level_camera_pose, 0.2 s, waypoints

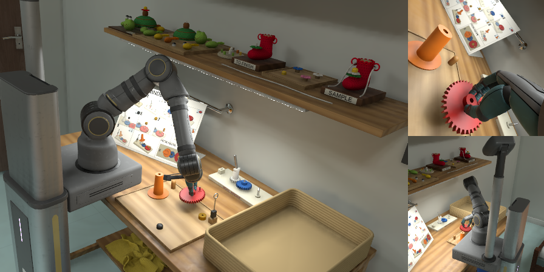R 33 736 1162, 11 99 11, 12 -13 98, 16, tips 13 25 104, 20 55 105, 5 54 104. Base. Camera 811, 4 41 91, 99 -10 0
R508684541511599511512487598016t500500500i500500500m500500500 B500500500

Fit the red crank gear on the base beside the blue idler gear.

R521680545529594517536473589002t502512497i499491498m500496499 B501500500
